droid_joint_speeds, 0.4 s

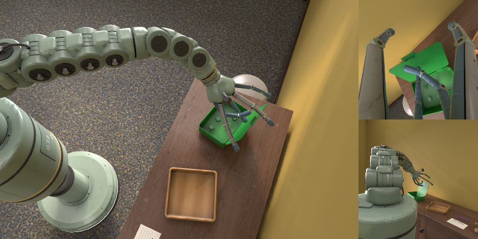R joints -18 30 13 2 140 -18 63, 794 -215 946, 41 -59 -70, -40 57 -72, 81, tips 0 -100 191, 110 -36 185, -17 -23 158, -7 9 191, -111 -36 185. Torso joints 173. Camera 472 -487 1785, 13 39 -91, 93 -37 -3

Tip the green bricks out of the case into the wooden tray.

[-0.52, -0.07, 0.25, 0.07, -0.20, 0.01, 0.14, 0.56, 0.000, 0.000, 0.000, 0.000, 0.000, 0.000, 0.000, 0.000, 0.000, 0.000, 0.000, 0.000, 0.000, 0.000, 0.000, 0.001]
